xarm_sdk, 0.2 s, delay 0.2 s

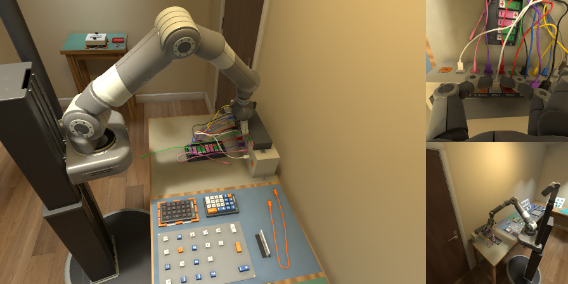R 662 55 961, 8 12 -99, 12 99 12, 13, tips 0 -20 157, 30 125 157, 0 16 160, -30 125 157. Base. Camera 149 -727 1716, 32 66 -68, 92 -39 7
arm.set_servo_cartesian([662.2, 54.6, 960.8, 172.8, 3.7, 172.8])
arm.set_gripper_position(74)
arm.move_thumb(0.0, -20.3, 156.7)
arm.move_index(30.3, 124.9, 156.6)
arm.move_middle(0.0, 16.2, 160.2)
arm.move_ring(-30.3, 124.8, 156.7)
base.move(0.0, 0.0, 0.0)

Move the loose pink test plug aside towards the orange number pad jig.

arm.set_servo_cartesian([613.9, 60.3, 990.4, 173.4, 3.2, 159.3])
arm.set_gripper_position(54)
arm.move_thumb(0.0, -17.3, 157.7)
arm.move_index(30.3, 125.2, 156.3)
arm.move_middle(0.0, 15.8, 160.5)
arm.move_ring(-30.3, 124.2, 157.2)
base.move(-0.5, 0.0, 0.0)
